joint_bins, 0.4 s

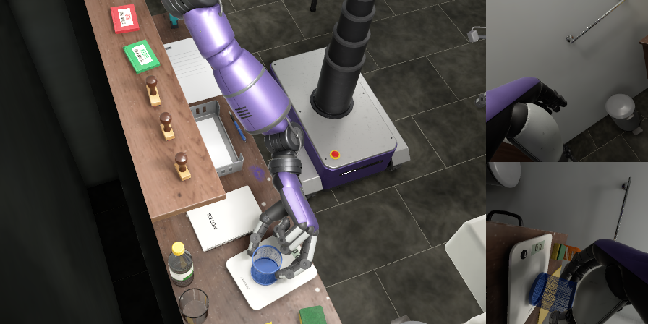R joints -47 127 14 109 3 -49 61, 854 -725 102, 43 -75 -50, 87 50 0, 73, tips 27 30 218, 42 130 219, 11 129 219, -18 74 98, -39 73 89. L joints 97 15 -75 97 57 -98 75, 789 -14 298, 0 0 -100, -100 0 0, 168, tips 26 19 216, 37 -182 218, 7 -183 219, -22 -184 213, -49 -181 180. Torso joints 406. Camera 1341 -1041 1506, -49 22 -85, 36 93 3

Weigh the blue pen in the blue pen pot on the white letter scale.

125 128 129 127 126 127 129 88 128 128 128 128 128 128 128 128 128 128 128 128 128 128 128 128 128 128 128 128 128 128 255 128 128 128 128 128 128 128 128 128 128 128 128 128 128 128 128
